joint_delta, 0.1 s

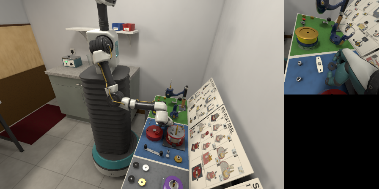R joints 14 19 76 56 -76 -45, 446 -252 -4, -19 22 -96, 75 66 0, 24, tips 17 20 106, 16 74 107, 6 44 74, -10 40 66, -22 39 59. Torso joints 425. Base. Camera 334 -1015 712, -6 86 -51, 100 8 2

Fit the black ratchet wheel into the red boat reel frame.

R502498491499504494499t499500500i500500500m500500500r500500500l500500500 B500500500
